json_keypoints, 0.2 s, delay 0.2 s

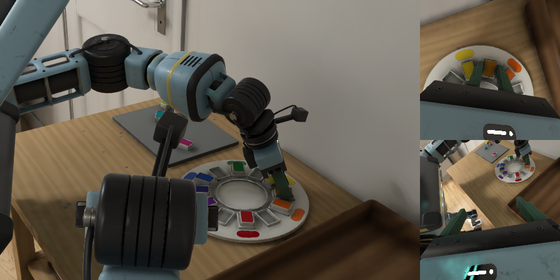R 388 -204 1088, 14 79 -60, 98 -19 -2, 110. L 721 127 855, 44 -10 -89, -22 -98 0, 30. Base. Camera 304 -690 1474, 26 83 -50, 96 -26 6
{"right": {"points": [371.1, -298.9, 1159.4, 324.7, -191.8, 1088.7, 452.3, -216.9, 1086.5]}, "left": {"points": [667.8, 138.3, 961.7, 715.5, 102.2, 854.8, 726.5, 150.9, 854.9]}, "base": [0.0, 0.0, 0.000]}

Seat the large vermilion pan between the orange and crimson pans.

{"right": {"points": [371.1, -298.9, 1159.4, 324.6, -191.8, 1088.7, 452.2, -216.9, 1086.5]}, "left": {"points": [659.8, 162.0, 986.9, 707.5, 125.8, 879.9, 718.6, 174.5, 880.1]}, "base": [0.0, 0.1, 0.000]}
